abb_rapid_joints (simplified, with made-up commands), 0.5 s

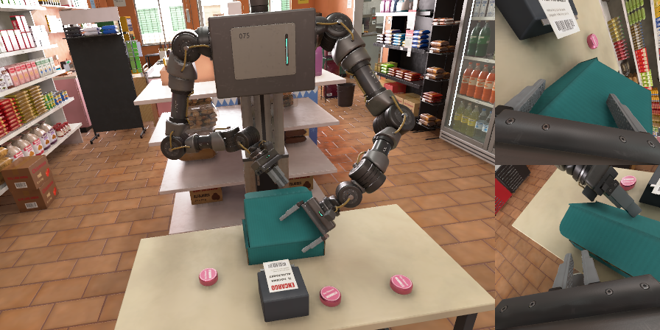R joints -2 21 -75 124 29 -59 1, 260 28 177, 43 54 -72, 72 -69 -8, 16. L joints 36 26 -73 74 -36 9 75, 451 31 97, 3 -82 -57, -60 -48 64, 108. Torso joints 929. Base. Camera 1276 -119 736, -91 2 -42, 6 99 -8
T_ROB_R: MoveAbsJ [-2.4,20.5,-74.9,123.5,29.1,-59.5,1.5], v10, fine, tool0;
T_ROB_R: g_MoveTo 16.3;
T_ROB_L: MoveAbsJ [35.8,26.2,-72.8,74.1,-35.6,8.8,75.4], v10, fine, tool0;
T_ROB_L: g_MoveTo 108.1;
Set_torso [928.7];
Set_base [0.0,0.0,0.0];

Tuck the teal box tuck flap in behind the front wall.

T_ROB_R: MoveAbsJ [4.1,13.2,-72.4,119.4,22.5,-71.5,1.0], v100, fine, tool0;
T_ROB_L: MoveAbsJ [35.9,26.2,-72.9,74.2,-35.7,8.7,75.4], v10, fine, tool0;
Set_torso [927.5];
